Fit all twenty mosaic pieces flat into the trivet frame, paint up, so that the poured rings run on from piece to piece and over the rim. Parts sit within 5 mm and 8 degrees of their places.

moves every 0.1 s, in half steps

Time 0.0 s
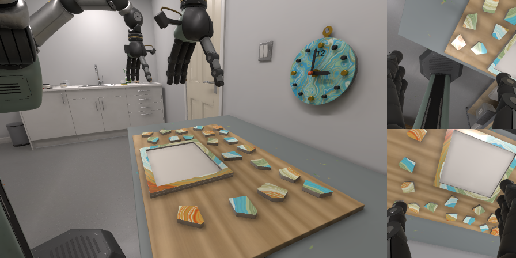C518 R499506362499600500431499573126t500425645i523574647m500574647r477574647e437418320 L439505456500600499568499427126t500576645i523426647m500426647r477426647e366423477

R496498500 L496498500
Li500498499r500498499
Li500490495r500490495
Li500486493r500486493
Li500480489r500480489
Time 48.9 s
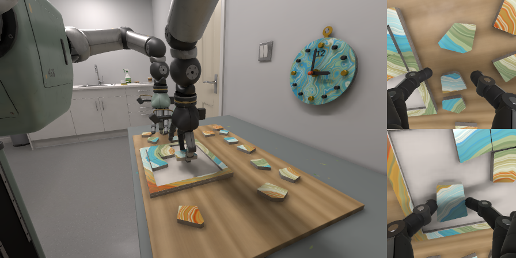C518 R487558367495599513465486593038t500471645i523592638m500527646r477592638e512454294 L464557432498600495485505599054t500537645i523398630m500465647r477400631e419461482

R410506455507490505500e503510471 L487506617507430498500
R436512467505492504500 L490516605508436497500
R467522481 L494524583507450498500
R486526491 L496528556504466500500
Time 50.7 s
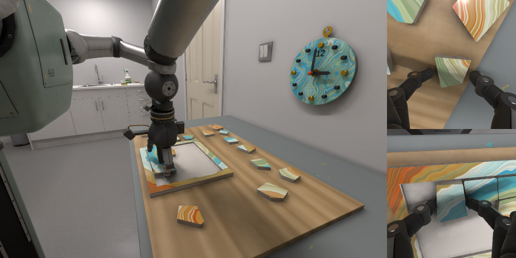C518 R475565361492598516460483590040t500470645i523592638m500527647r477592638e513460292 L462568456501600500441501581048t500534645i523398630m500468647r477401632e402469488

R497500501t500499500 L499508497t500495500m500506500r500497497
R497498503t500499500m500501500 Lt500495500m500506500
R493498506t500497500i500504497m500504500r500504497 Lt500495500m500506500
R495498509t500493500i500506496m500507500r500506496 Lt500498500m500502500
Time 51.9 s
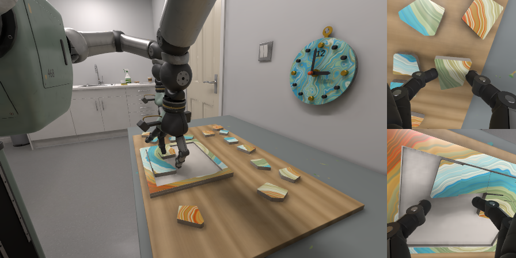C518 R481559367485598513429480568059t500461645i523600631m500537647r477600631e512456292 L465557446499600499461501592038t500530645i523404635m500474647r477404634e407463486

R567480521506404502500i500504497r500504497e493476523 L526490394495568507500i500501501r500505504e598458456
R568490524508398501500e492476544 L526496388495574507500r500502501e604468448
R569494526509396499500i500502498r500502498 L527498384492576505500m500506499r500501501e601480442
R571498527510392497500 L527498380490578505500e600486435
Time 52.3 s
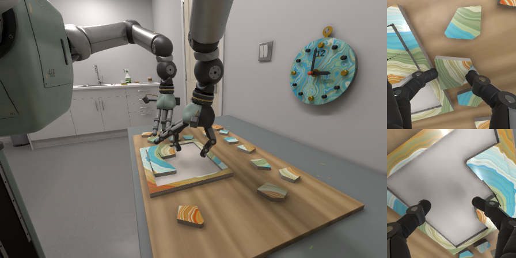C518 R497557372477597503403477499059t500461645i523603629m500537647r477603629e510451300 L471557421493600496517505599038t500530645i523405635m500474647r477407637e429455475

R569498526510394497500 L525500383490576505500e593490431
R569498526510394495500 L526498382489578502500i500499499r500499499e588494422
R569498526511396494500 L528498382487576501500e580498419
R569498526513394494500 L527498386486574503500
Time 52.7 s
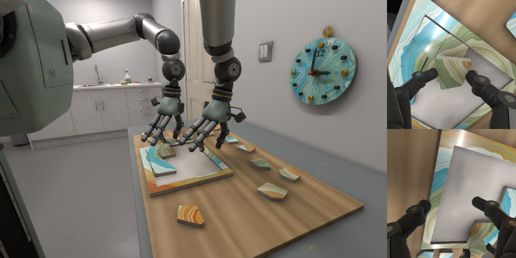C518 R512557378481598494433482428059t500461645i523603629m500537647r477603629e504445317 L477557395487599494568513572038t500529645i523406636m500473647r477407637e448453458

R568496524513394494500e481506561 L523500395487568501500t500496499r500501500e564512422
R568498524514396492500e495528541 L519508417489554500500e550518438
R568500524514394492500e504538529 L513516439492540499500r500502501
R568500524514396491500e507542520 L506522468496520500500
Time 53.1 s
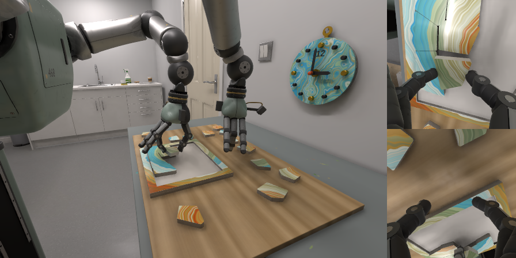C518 R528557384491599492504493400059t500461645i523603629m500537647r477603629e502449327 L481559379484598492589518541038t500529645i523407637m500473647r477408637e459456444

R564500522514398491500e512542509 L502524490498506499500
R556504517512410490500e513540505 L498522499498502499500
R548508514512426492500e513538501 L498516499
R531508510508450495500e508530501 L498510499
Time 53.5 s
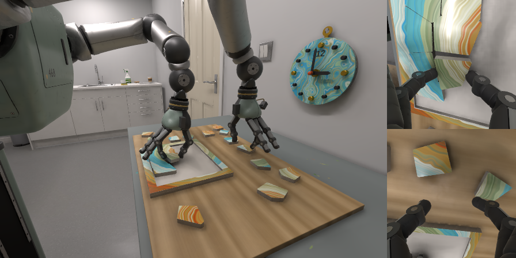C518 R540559388499600499561499421059t500461645i523603629m500537647r477603629e505457328 L482564378484598492590518540038t500529645i523407637m500473647r477409638e461459442

R516504504505474498500e504516501
R504502501e501510503
R498500499501498498500e500508504
hold
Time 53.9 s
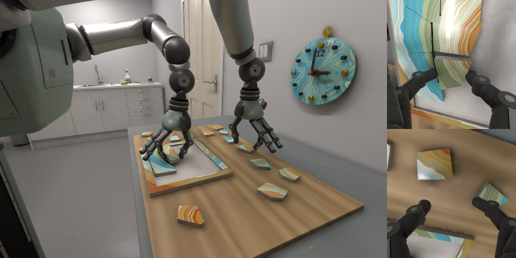C518 R542560389500600500567500426059t500461645i523603629m500537647r477603629e506459327 L482564378484598492590518540038t500529645i523407637m500473647r477409638e461460442

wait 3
L497498501
R496498500
hold
R498498499
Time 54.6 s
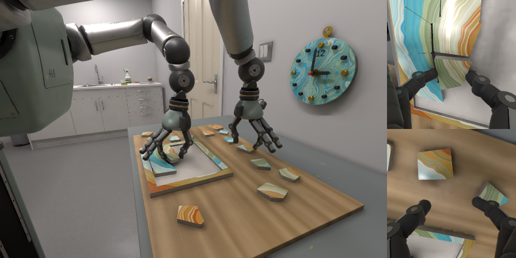C518 R541560389500600500567500425059t500461645i523603629m500537647r477603629e506458327 L482564379484598492590518540038t500529645i523407637m500473647r477409638e461459442

hold
Rt500499500m500501500 L498500499t500497499i500498498m500505499
Rt500496500m500504500 L494502500501500498500t500499500i500499499m500502500
L491502501501500496500t500501500i500499500m500499500
L493502502
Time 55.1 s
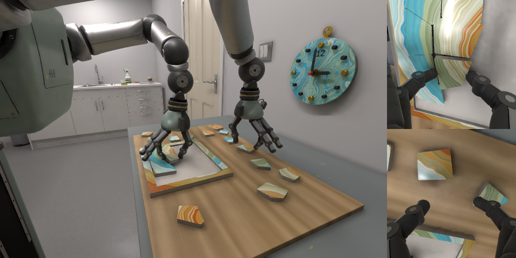C518 R542560389500600500567500425064t500459645i523603629m500540647r477603629e506458327 L481565379485599492590517540040t500530645i523408638m500473647r477409638e461460443

Rm500502500 L496500500t500501500m500499500
L493498497t500502500i500498498m500498500r500499499
L487498495t500504500i500498499m500495500
L485500494t500507500i500496497m500493500r500495496
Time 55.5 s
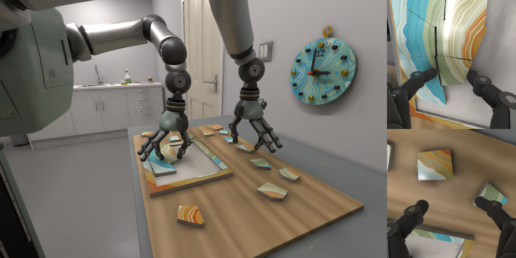C518 R542560389500600500567500425067t500457645i523603629m500541647r477603629e506458327 L479565379485599492590517540044t500532645i523406636m500470647r477408637e461460443

L487500495t500509500i500494495m500492500r500493495
R499498502 L493498497i500494495r500492494
R502498507500502500500 L496494499t500504500i500495496r500494495
R506498517500504500500 L500490504500496500500t500501500i500497497r500496497
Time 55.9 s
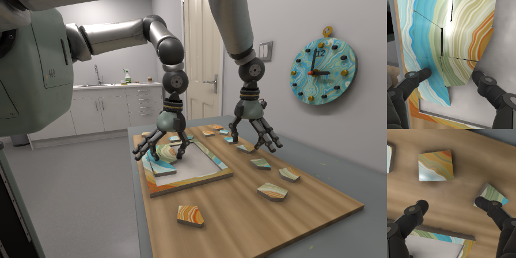C518 R542560390500600500566500425067t500457645i523603629m500541647r477603629e505459328 L478564378485599492590517540059t500540645i523399631m500463647r477400631e461460443

R513498528499506497500 L508484514502490501500
R515504538499508497500 L520476538503480499500i500499499
R518510543499508497500 L532470562504468500500i500498498r500499500
R514514537501506498500 L543472583506456500500
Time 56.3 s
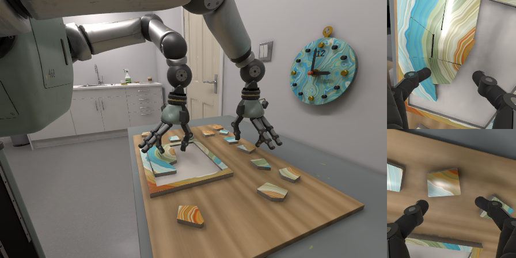C518 R546561398501600499562499422067t500457645i523603629m500542647r477603629e501465339 L482560386486599492583516553059t500540645i523401632m500463647r477397629e457457449

R508518524501504498500 L553476595506446500500i500496496
R505518508 L556484601507444498500i500497497e467494541
R499514502 L556494601510444497500i500497498
R499508497 L556498601510444497500r500498498
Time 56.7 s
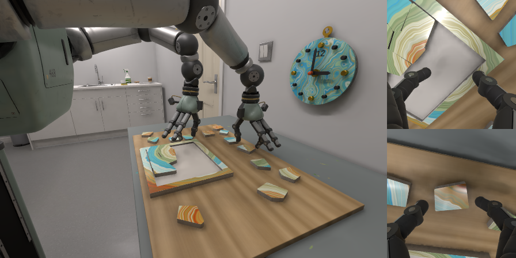C518 R547565402501600499561499421067t500457645i523603629m500542647r477603629e498470345 L494557408490599492555512583059t500540645i523401632m500463647r477399631e450456458

L557498603508442497500i500496496
L556500601508444495500i500498498
L556500601511444494500
L553506595509448493500e504514501
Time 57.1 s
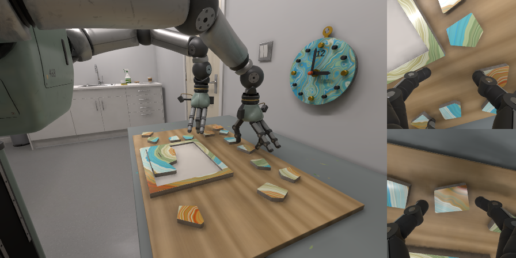C518 R547565402502600499561499421067t500457645i523603629m500542647r477603629e498470345 L507557431496600495515506599059t500540645i523398629m500463647r477399631e446459462

L550516588508452495500e508516497
L537524566507464494500
L523526541506476496500
L510522519503488497500
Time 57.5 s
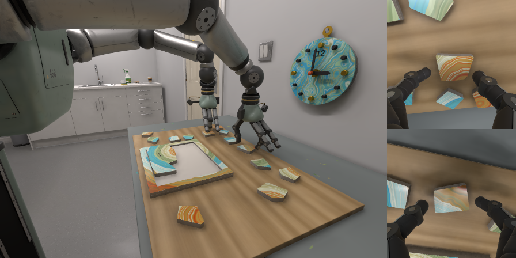C518 R547565402502600499561499421067t500457645i523603629m500542647r477603629e498470345 L515562446500600499486501599059t500540645i523398629m500463647r477399631e448463462

L503516503
R496498494 L499508497
hold
hold
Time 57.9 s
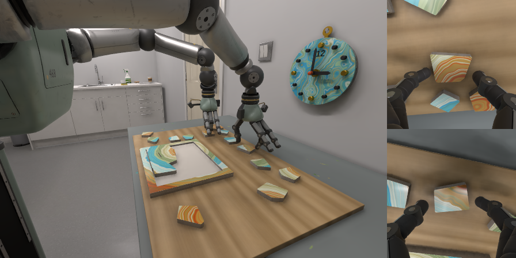C518 R547565402502600500561499421067t500457645i523603629m500542647r477603629e498470345 L516564447501600499485501599059t500540645i523398629m500463647r477399631e448464463

L499498497500498500500
L499498497
hold
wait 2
R498498495
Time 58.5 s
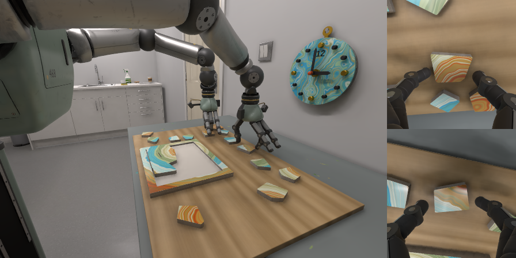C518 R547565402502600500561499421067t500457645i523603629m500542647r477603629e498470345 L516564447500600499484501599059t500540645i523398629m500463647r477399631e448465463

R497498492 L498496495
hold
hold
L499498497
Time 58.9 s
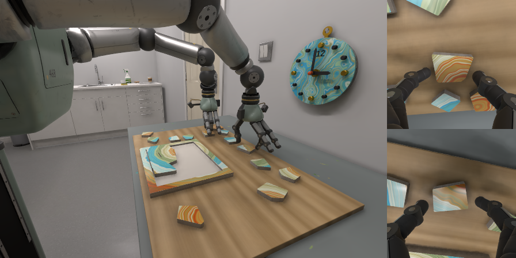C518 R547565401502600500561499421067t500457645i523603629m500542647r477603629e498470344 L516564447501600499484501599059t500540645i523398629m500463647r477399631e448464463

hold
Lt500503500m500497500
R497498497 L499500497
L499504497500502500500
L499512497
L499514497
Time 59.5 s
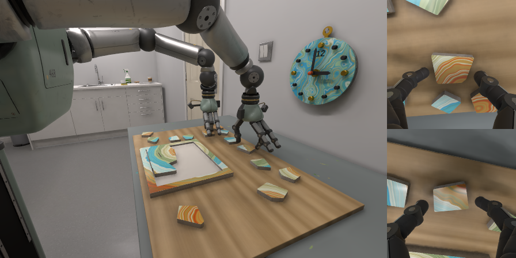C518 R547565401502600500561499421067t500457645i523603629m500542647r477603629e498470344 L516566447500600499485501599064t500542645i523398629m500460647r477399631e448465462

L499510497m500499500
L498504499
hold
hold
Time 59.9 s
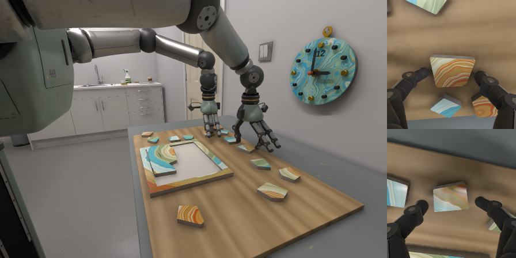C518 R547565401502600499561499421067t500457645i523603629m500542647r477603629e498470344 L516567447500600499485501599065t500542645i523398629m500460647r477399631e449466462

hold
L499502497t500497500m500503500r500498498
L499504497t500495500m500505500
hold
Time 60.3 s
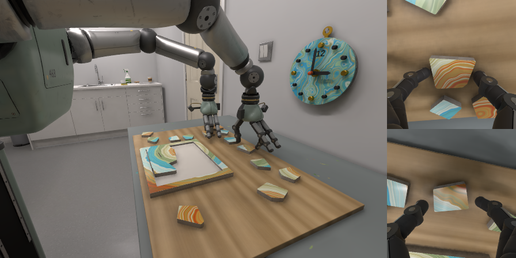C518 R547565401502600500561499421067t500457645i523603629m500542647r477603629e498470344 L516568447500600499485501599059t500540645i523398629m500463647r477399631e449467462

Lt500495500m500505500r500498498
Lt500495500m500505500
Lt500495500m500505500
Lt500495500m500506500
Lt500497499i500501501m500505499r500498498
